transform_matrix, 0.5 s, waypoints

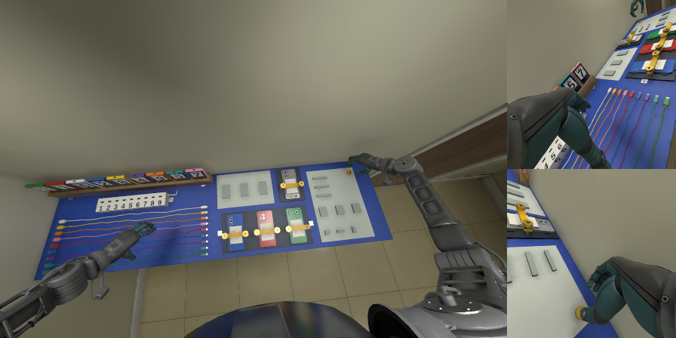R 444 -555 74, 0 1 -100, 87 49 1, 38, tips 15 20 124, 24 74 125, 7 74 125, -10 40 66. L 252 414 155, 0 0 -100, -82 57 0, 96, tips 15 12 123, 21 -106 124, 4 -106 125, -13 -107 122. Base. Head -9 69. Camera 215 -9 863, 36 -5 -93, -15 -99 0
right matrix: -0.495 0.869 0.001 0.444 0.869 0.495 0.010 -0.555 0.008 0.005 -1.000 0.074; gripper: 0.038; thumb: 0.015 0.020 0.124; index: 0.024 0.074 0.125; middle: 0.007 0.074 0.125; ring: -0.010 0.040 0.066
left matrix: -0.568 -0.823 -0.003 0.252 -0.823 0.568 -0.004 0.414 0.005 0.001 -1.000 0.155; gripper: 0.096; thumb: 0.015 0.012 0.123; index: 0.021 -0.106 0.124; middle: 0.004 -0.106 0.125; ring: -0.013 -0.107 0.122
base: 0.000 0.000 0.000
head: -0.151 1.199

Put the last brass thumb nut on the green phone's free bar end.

right matrix: -0.461 0.887 0.014 0.451 0.888 0.461 0.005 -0.568 -0.002 0.014 -1.000 0.036; gripper: 0.039; ring: -0.010 0.040 0.065
left matrix: -0.568 -0.823 -0.004 0.252 -0.823 0.568 -0.004 0.414 0.005 0.001 -1.000 0.155
head: -0.153 1.199
